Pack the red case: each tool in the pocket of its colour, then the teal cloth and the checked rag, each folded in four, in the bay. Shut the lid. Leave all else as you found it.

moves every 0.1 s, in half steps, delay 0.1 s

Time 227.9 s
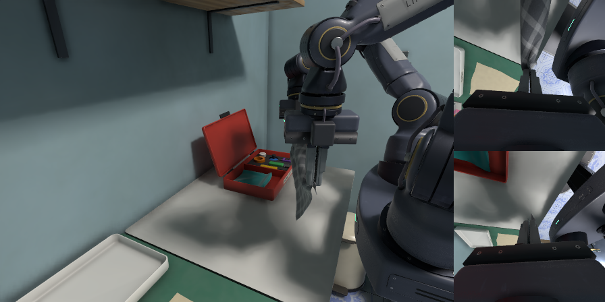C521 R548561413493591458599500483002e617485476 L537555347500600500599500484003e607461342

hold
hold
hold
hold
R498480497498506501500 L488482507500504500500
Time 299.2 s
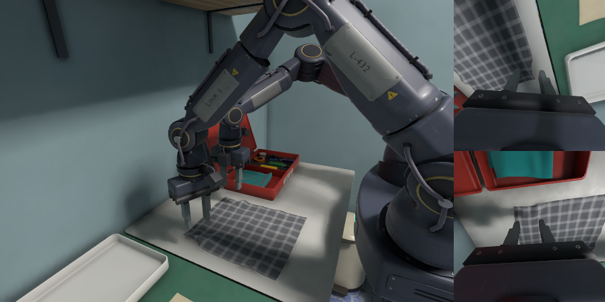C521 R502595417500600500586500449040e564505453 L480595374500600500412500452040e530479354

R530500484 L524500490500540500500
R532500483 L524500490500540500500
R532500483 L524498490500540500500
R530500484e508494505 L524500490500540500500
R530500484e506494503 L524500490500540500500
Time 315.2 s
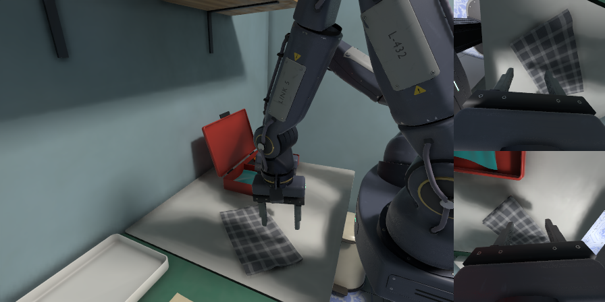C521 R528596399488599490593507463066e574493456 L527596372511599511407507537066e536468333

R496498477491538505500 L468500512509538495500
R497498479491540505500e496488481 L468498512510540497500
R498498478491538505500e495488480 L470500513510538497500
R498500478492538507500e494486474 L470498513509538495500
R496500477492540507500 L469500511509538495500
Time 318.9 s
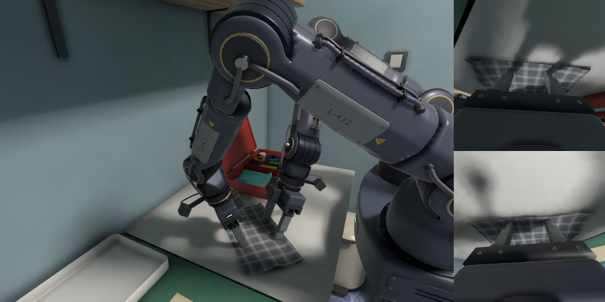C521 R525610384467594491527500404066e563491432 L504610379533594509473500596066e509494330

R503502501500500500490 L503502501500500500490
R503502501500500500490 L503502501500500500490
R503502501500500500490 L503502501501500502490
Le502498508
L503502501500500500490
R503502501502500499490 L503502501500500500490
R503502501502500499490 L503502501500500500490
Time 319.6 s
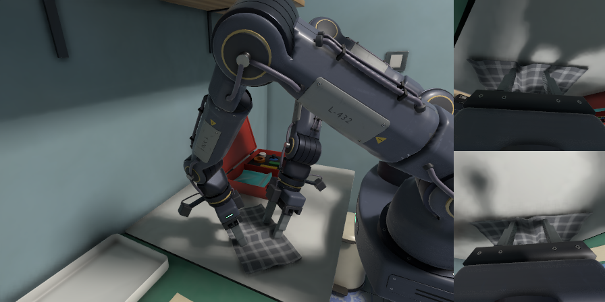C521 R525610384467594491527500404056e563491432 L504610379533594509473500596056e510494331

R503502501500500500490 L503502501500500500490
R504502502500500500490
R504502502500500500490 L503502501500500500490
R503502501500500500490 L503502501501500502490
R503502501500500500490 L504502500501500502490
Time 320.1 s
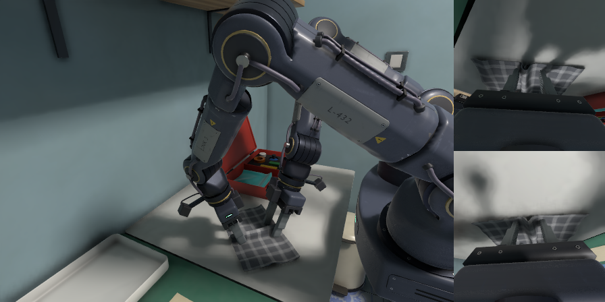C521 R525610384467594491527500404043e563491432 L504610379533594509473500596037e510494331

R503502501500500500490 L504502500500500500490
R503502501502500499490 L503502501500500500490
R503502501502500499490
R503504501500500500490 L503502501500500500490
R503502501500500500490 L504502500500500500490
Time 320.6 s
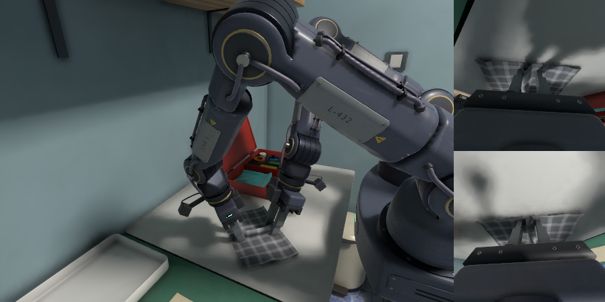C521 R525610384467594491527501404027e563491432 L504610379533594510473500596024e510494331

R504502502500500500490 L504502500500500500491
R501504502500500500490 L503502501500500500491
R503502501500500500490 L503502501500500500491
R503502501500500500492
R504504500499500498494
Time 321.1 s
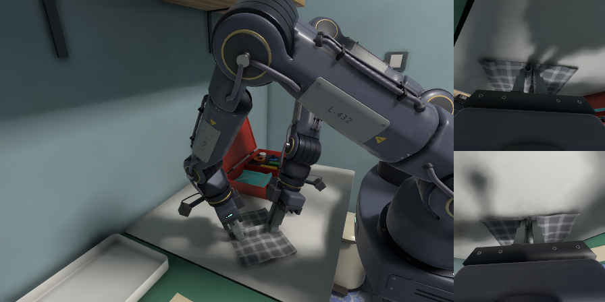C521 R525610385467594491527500404009e563491432 L504610379533594510473500596011e510494331

L503502498
hold
hold
hold
R504504502502500499490
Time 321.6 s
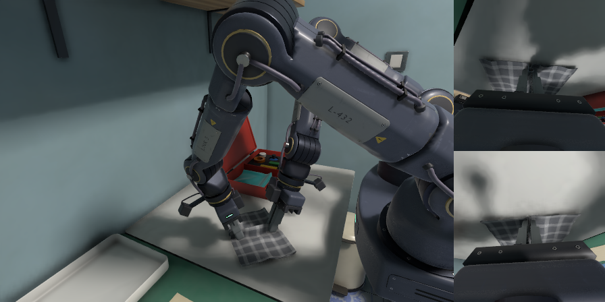C521 R525610384467594491527500404006e563491432 L504610379533594510473499596008e510493331

hold
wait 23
R503500501 L503500501
R503498501 L503498501
R503496501 L502494499
R503492501 L502492499500500500495
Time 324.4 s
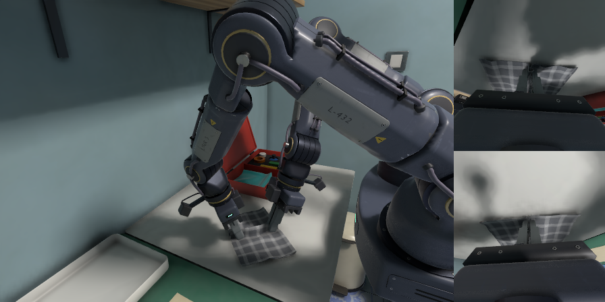C521 R525609385467594491527501404004e563491432 L504610379533594510473500596007e510493331

L503492501
hold
R503498501
hold
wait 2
R503472501 L502472499
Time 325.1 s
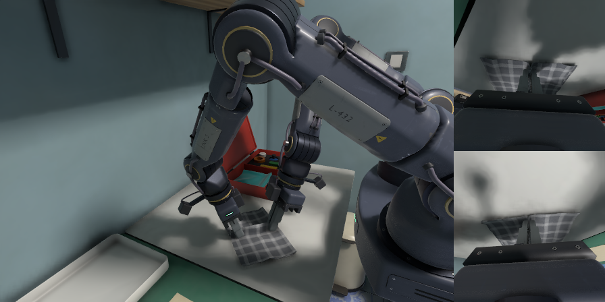C521 R525609385467594491527501404004e564490432 L504609379533594510473500596004e510493330

R503440501 L502440499
R503412498 L503410501
R504400502 L504400502
R502400515500498500500 L504398514500498500500
R502406536500494500500e568470560 L504404530500492500500
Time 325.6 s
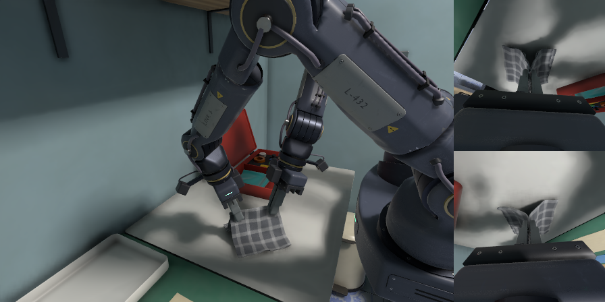C521 R525590385467594491527501404004e577479438 L504591379532594510473499596004e519481325

R501422564503482501500e571484577 L506420554503482501500
R500438591504472502500e574494586 L508438572505474501500
R499452605506468503500e575502584 L509450583506468503500
R499456612508468505500e575508576 L510456587506468503500
R496460611506468503500 L509460590506468503500
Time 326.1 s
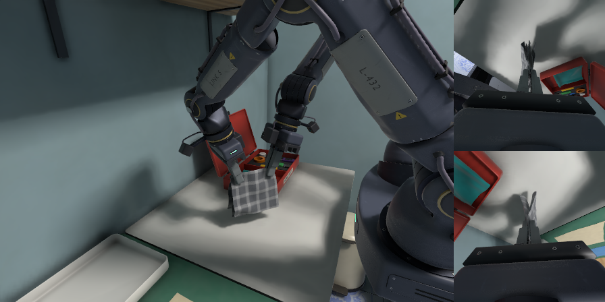C521 R524573405468594488545504411004e595477458 L505573395528594519454496589004e525476329

R493464613508466505500 L504464593508468502500
R483474612509468507500 L496474595510468506500
R476486612512470509500 L488484593511470510500
R466498611513472511500 L481496595513472513500
R461504611513472513500 L477502595513474513500
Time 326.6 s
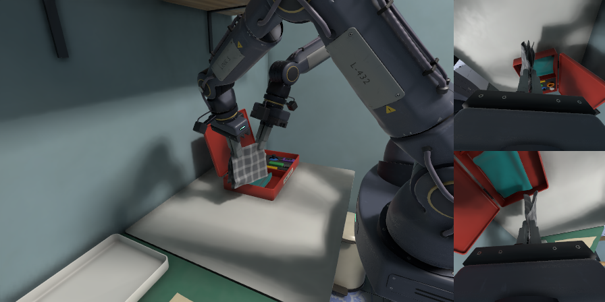C521 R519567436465593486568515428004e607483471 L503567422514593533431485571004e527476340

R458506610513474513500e510552548 L473506595513474513500
R461506607513474513500 L472506593513474513500
R459506608514474515500 L474506597514474515500
R462508601511476514500 L477508590511476514500
R471520580510480513500 L484520572510480513500
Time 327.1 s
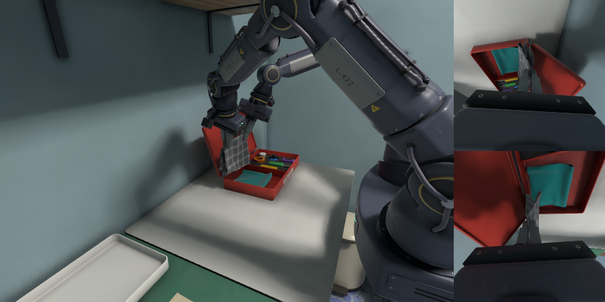C521 R509568462458590486579528446004e608497482 L496568444497590543421472554004e529481357

R486534550507486508500 L493536544507486508500
R505550516 L510552513505492504500
R522558494504498502500 L523560491
R535558477 L533558478501498502500
R540550474e518506508 L539552472502500503500
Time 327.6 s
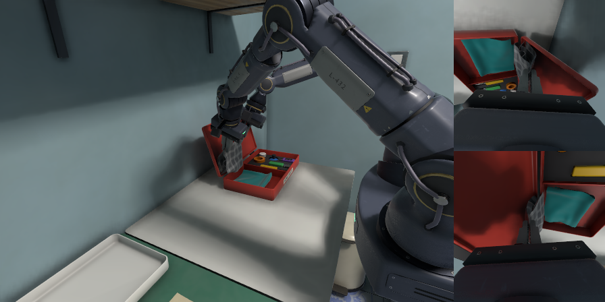C521 R508580470455588486582535454004e609503485 L498580451489588546418466546004e531484364

R542544473501500502500 L544544472
R544544472 L544544472501500502500
R545542474501500502500 L542544473
R545544474501500502500 L542544473501500502500
R542542473 L542542473
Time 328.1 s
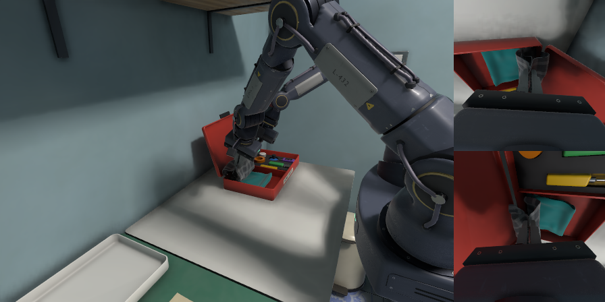C521 R519592464454588487581536454004e614501486 L508592445487588546419464546004e534483367

R540540474501500502500 L541540476502500503500
R535532477 L535534477
R530524480 L530524480
R528518481 L528520481
R528516484500500500512 L527516482500500500512
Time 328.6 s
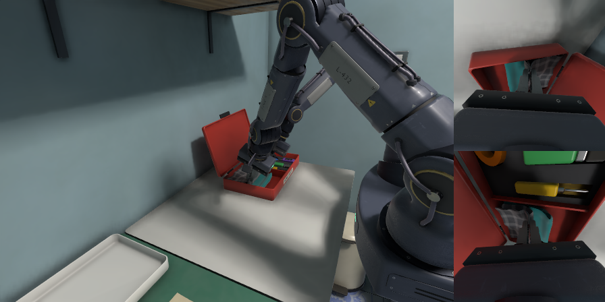C521 R528601458453587487581537454004e613498484 L518601440486587547419462545004e539483372

R518510487 L518510487
hold
hold
hold
hold
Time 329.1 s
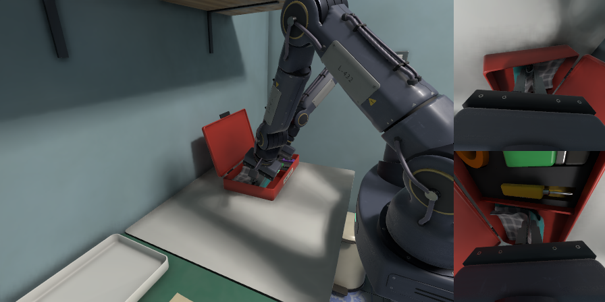C521 R531602457453587487581537454016e612497483 L520603438486587547419462545016e540483373

R502498499
hold
hold
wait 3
R499498494 L500498496
hold
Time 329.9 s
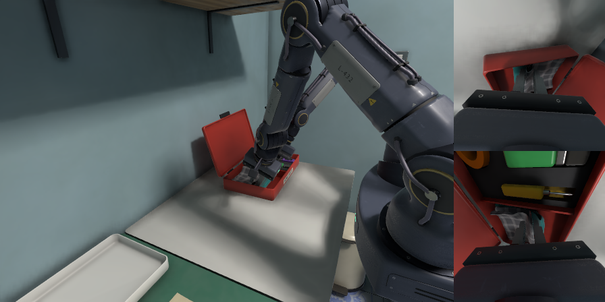C521 R531602457453587487581537454016e612497483 L520603438486587547419462545016e540483373

hold
hold
R501500497
Re487488489
Re474472476
Re469466467
